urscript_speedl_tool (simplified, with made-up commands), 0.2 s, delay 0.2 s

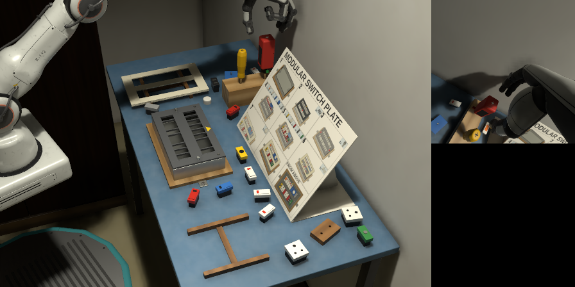R 149 883 1505, 0 100 -4, 96 1 27, 76, tips 22 18 176, 34 115 178, 9 115 178, -14 57 94, -31 55 84. Base. Camera 1155, 0 67 74, 100 1 0

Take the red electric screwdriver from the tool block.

speedl(in_tool([0.002, 0.006, 0.009, 0.00, 0.02, -0.02]), a=5)
rq_move(112)
set_thumb([0.000, 0.000, 0.000])
set_index([0.000, 0.000, 0.000])
set_middle([0.000, 0.000, 0.000])
set_ring([0.000, 0.000, 0.000])
set_little([0.000, 0.000, 0.000])
set_base([0.000, 0.000, 0.00])
